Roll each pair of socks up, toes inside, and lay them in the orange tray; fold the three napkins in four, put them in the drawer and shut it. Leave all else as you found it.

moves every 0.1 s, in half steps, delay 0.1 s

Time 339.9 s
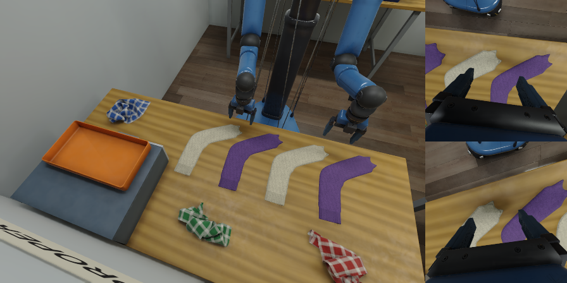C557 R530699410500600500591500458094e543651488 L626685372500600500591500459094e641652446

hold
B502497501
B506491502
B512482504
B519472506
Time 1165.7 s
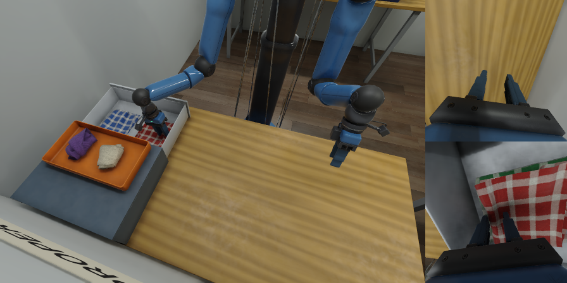C557 R435710398518598488408521532031e489654453 L602665333490592462463462416040e612658420

R504482501
R502472501
R498462501
R493458504499496502500
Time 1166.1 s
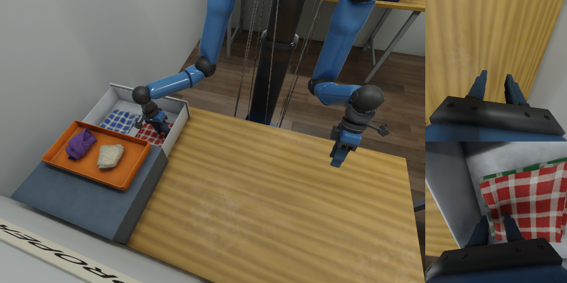C557 R436706398518598488408521532035e489654453 L602665333490592462463462416040e612658420

R487456509498494506500
R482458513495490509500
R476460518494486513500
R476462520494484515500
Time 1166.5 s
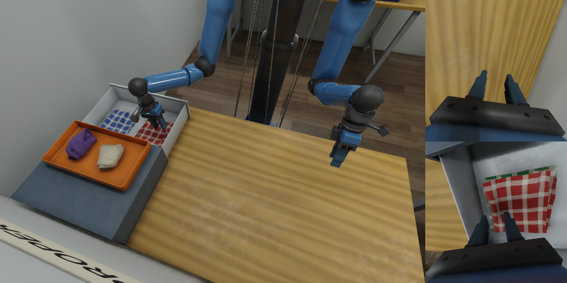C557 R433697400515598487406518528035e489654453 L602665333490592462463462416040e612658420

R476464518493484517500
R482474513494488513500
R487484509496494507500
R494492505
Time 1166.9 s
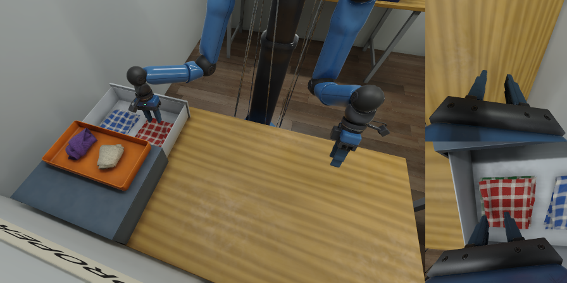C557 R428689404505598483402508517035e489654455 L602665333490592462463461416040e612658420

hold
hold
R498500499499496502500
R496498501499492504500
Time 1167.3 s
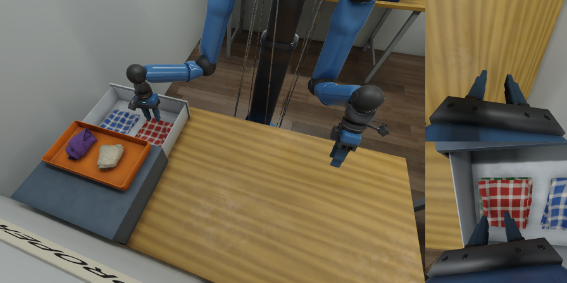C557 R427688404504598482401507515035e489654455 L602665333490592462463462416040e612658420

R493496502501488504500
R490496505500482506500
R488496507500474506500
R485496508502470509500
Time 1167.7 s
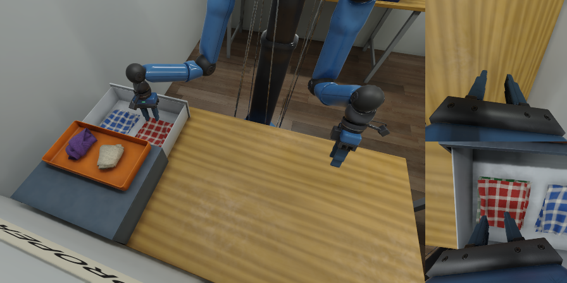C557 R425688405502598483400503504035e489654455 L602665333490592462463461416040e612658420

R483494508502466509500
R483494508502466509500
R483496508502466509500
R483496508502466509500
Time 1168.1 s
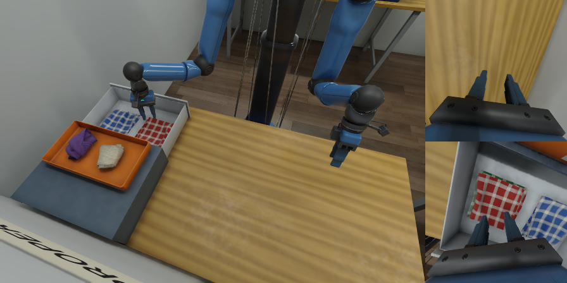C557 R422687407500599484402497478035e487654455 L602665333490592462463461416040e612658420

R481494507504466507500
R481494509504464507500
R483494510502464507500
R483496508502466507500
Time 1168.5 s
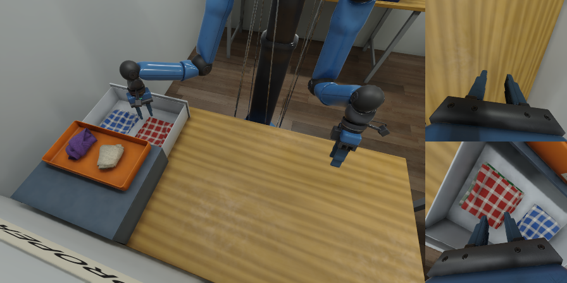C557 R418686408498599486412492453035e485653454 L602665333490592462463462416040e612658420

R483496508502466509500
R483496508502466509500
R483496510502466507500
R483498510503466505500
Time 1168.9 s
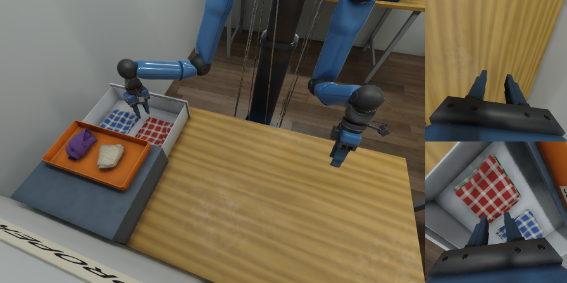C557 R414685410496599487428488431035e483652454 L602665333490592462463461416040e612658420

R482502512503466505500
R482504512503466505500
R483504510503466503500
R483502510503466503500
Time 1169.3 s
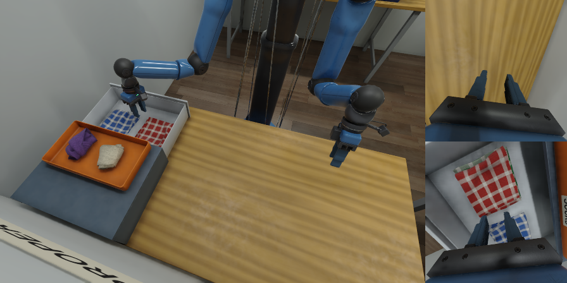C557 R410685412496599488449487415035e481651454 L602665333490592462463462416040e612658420

R482502512501466502500
R484504512501466502500
R484504512503466503500
R482504512503464503500
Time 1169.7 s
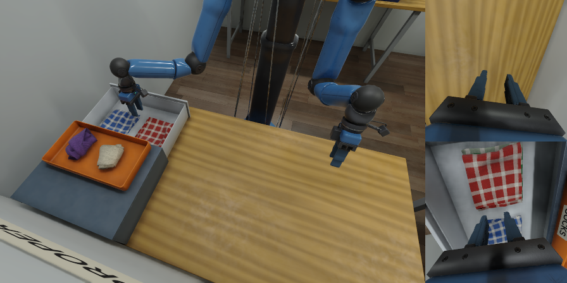C557 R406686415497599488473488404035e478650454 L602665333490592462463461416040e612658420

R483504510503466505500
R483504510503466505500
R482504512503466503500
R482504512503466503500
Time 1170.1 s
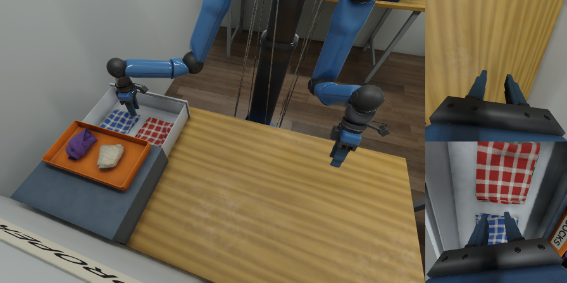C557 R402687417497599490500490401035e475649454 L602665333490592462463462416040e612658420

R482504512503466503500
R484506512503466503500
R486508513504466501500
R485510515504466501500
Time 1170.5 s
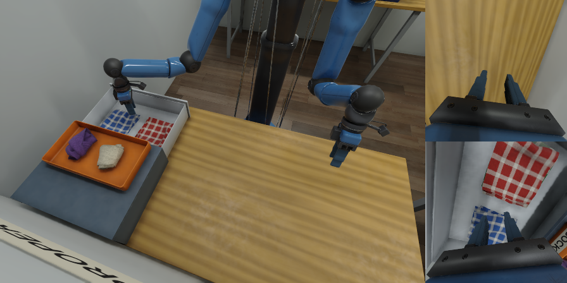C557 R399689420498600492526493404035e473648454 L602665333490592462463461416040e612658420

R483512514504466501500
R485516515504466499500
R487516515504466499500
R487516515506466500500
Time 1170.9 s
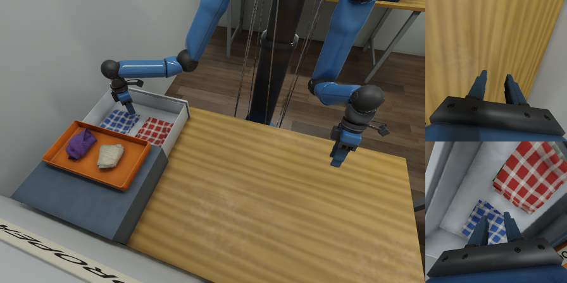C557 R395692423500600495550495413035e470646454 L602665333490592462463461416040e612658420

R485516515506466500500
R487516515504466499500
R487516515504468499500
R485516515506468500500
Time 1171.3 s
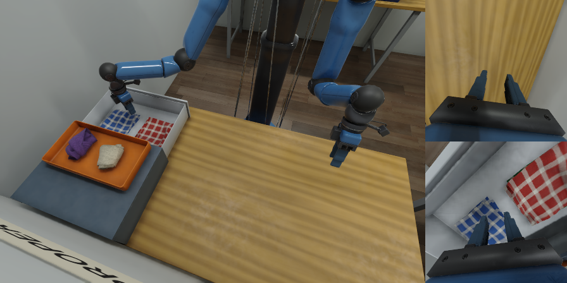C557 R392696426502600499571498429035e467645453 L602665333490592462463462416040e612658420

R487516515506468500500
R490518514504468499500
R490520512504472499500
R495522511504476499500
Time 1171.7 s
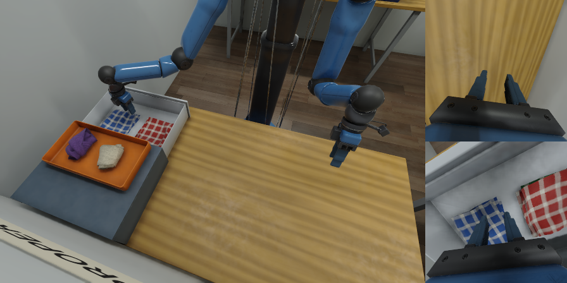C557 R390700429502600503586500448035e464643453 L602665333490592462463462416040e612658420

R498522508504478499500
R498524506505482497500
R499522504503484497500
R501516504502488499500
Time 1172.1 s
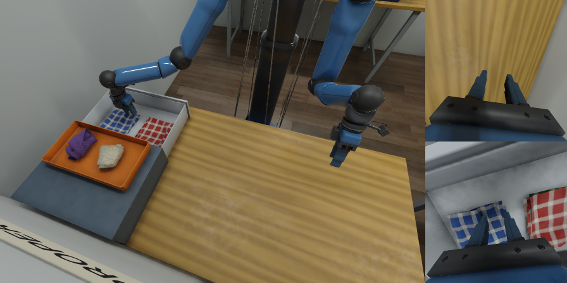C557 R389705431503600507593500462035e463642453 L602665333490592462463461416040e612658420

R501510502502492501500
R500506500
hold
R499500502501500498500
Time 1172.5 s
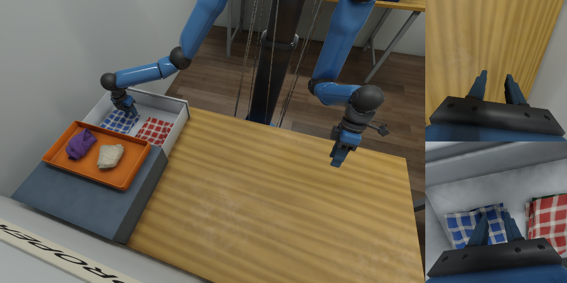C557 R389707431503600508594500467035e463642452 L602665333490592462463462416040e612658420

hold
R500500500500500500500
R500498500499500502497
R502490501
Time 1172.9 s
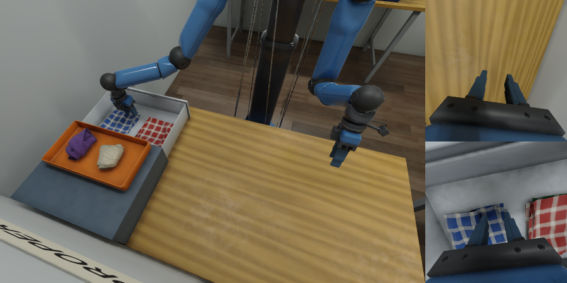C557 R389707431503600508594500467035e462641452 L602665333490592462463462416040e612658420

R504482501496500501500
R506466502491500502494
R505452504488500505494
R507440506486500506496
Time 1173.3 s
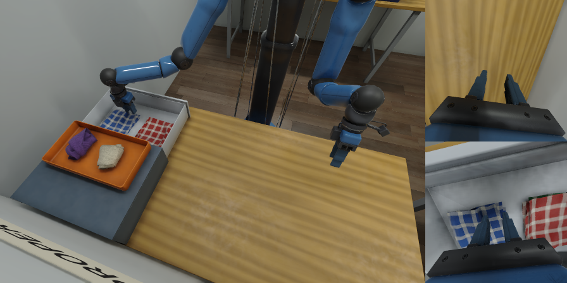C557 R390702431501600504594500467026e464643454 L602665333490592462463462416040e612658420

R514436510484500506493
R520438518481500507500
R524442524479500507494
R529446531477500506500
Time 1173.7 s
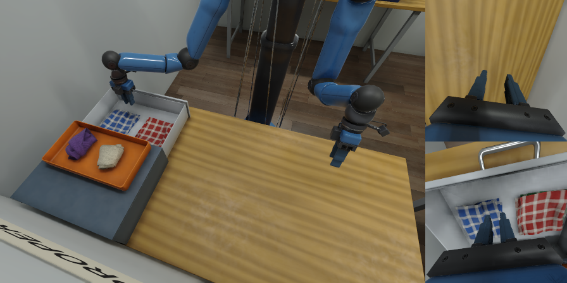C557 R393688434496599491594501467014e470647458 L602665333490592462463462416040e612658420

R533452539477500508496
R535464543476500510500
R538476548476500510500
R539490553477500508500
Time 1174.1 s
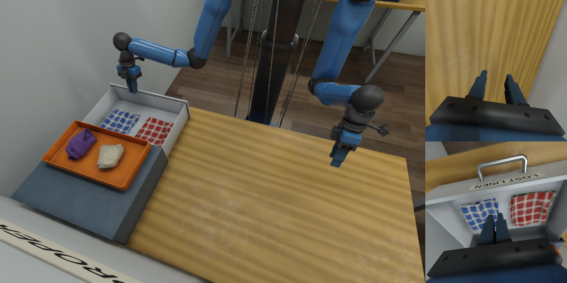C557 R400679443489596473594502467009e479652465 L602665333490592462463462416040e612658420

R540502555480500505497
R540510555480500505500
R539516553480500505497
R535528543479500507500
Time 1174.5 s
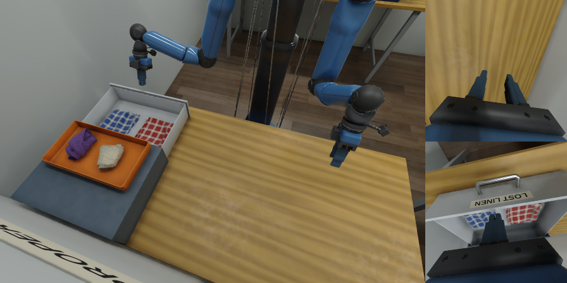C557 R409679455485589458594501467000e490656471 L602665333490592462463461416040e612658420

R530540534479500507500
R521548521481500507500
R512550510484500506500
R503544497489500503500
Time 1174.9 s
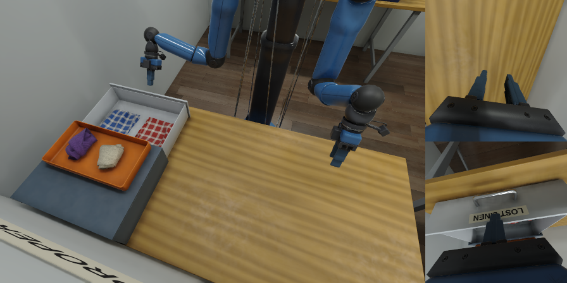C557 R415688461480581445594501467000e500657473 L602665333490592462463461416040e612658420

R498534487
R495524482
R495518482500500500500
R496512486
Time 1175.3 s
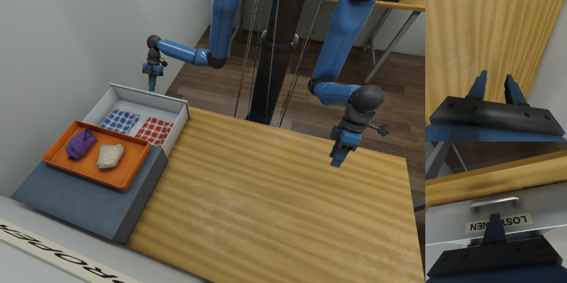C557 R414695458480579442594500467000e503658472 L602665333490592462463462416040e612658420

R498506491
R499502496
hold
hold
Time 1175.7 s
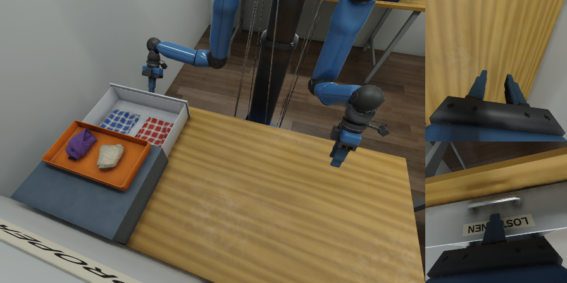C557 R413696457480579442594500467000e503658472 L602665333490592462463461416040e612658420

R499500498
R498500493
R497500489
R495498488
R494498484
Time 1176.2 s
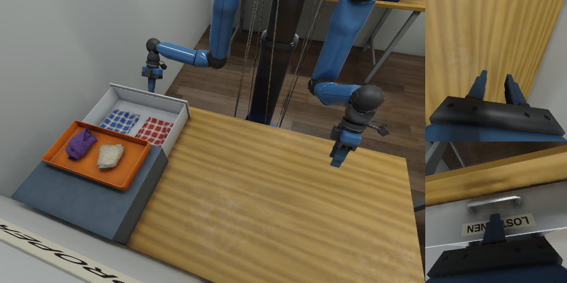C557 R413697455480579442594500467000e503658472 L602665333490592462463461416040e612658420

R493500479
R491500474
R489500468
R486500461
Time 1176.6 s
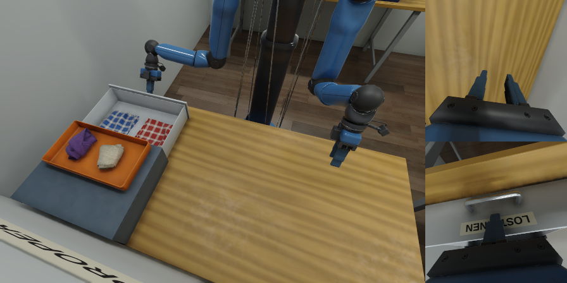C557 R412696451480579442594500467000e502658471 L602665334490592462463461416040e612658420

R485500458
R484500456
R484500456
R485498456
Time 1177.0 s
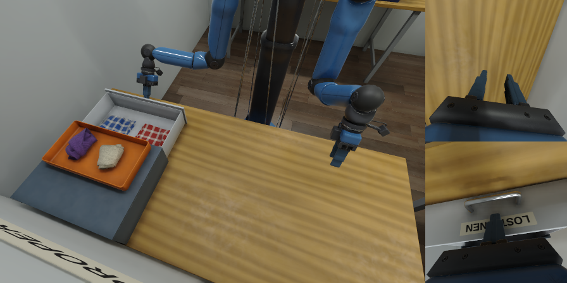C557 R408696442480579442594500467000e500657470 L602665333490592462463461416040e612658420

R485498456
R484498456
R484500456
R485500456
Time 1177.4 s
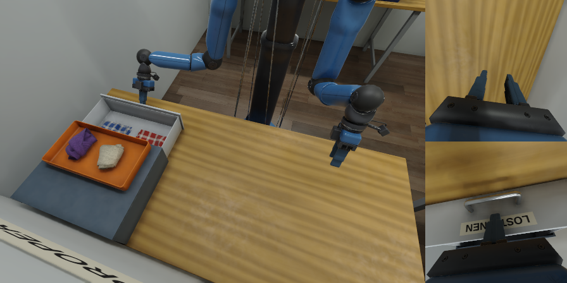C557 R405696433480579442594500467000e497657469 L602665334490592462463461416040e612658420

R485500456
R485500456
R485500456
R485500456
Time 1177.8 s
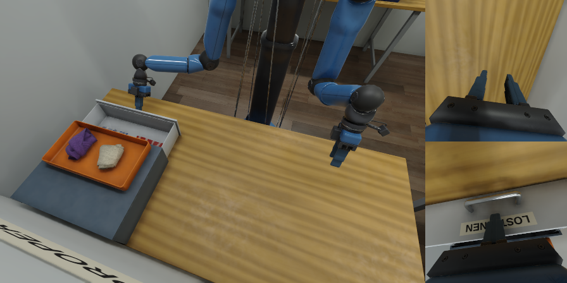C557 R402696424480579442594500467000e493656467 L602665334490592462463461416040e612658420

R485498456
R485498456
R484498456
R484500456
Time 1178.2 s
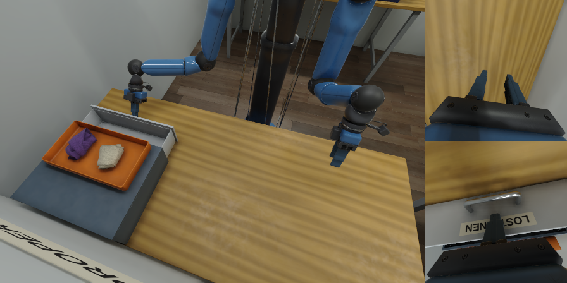C557 R399696414480579442594500467000e489655465 L602665333490592462463461416040e612658420

R485500458
R486498461
R486498463
R487498465
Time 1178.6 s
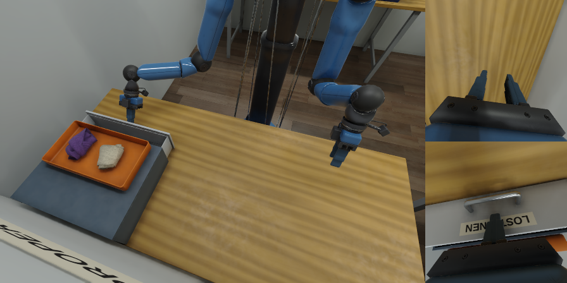C557 R395696405480579442594500467000e484653461 L602665333490592462463461416040e612658420

R490500470
R492500477
R493500479
R495500482
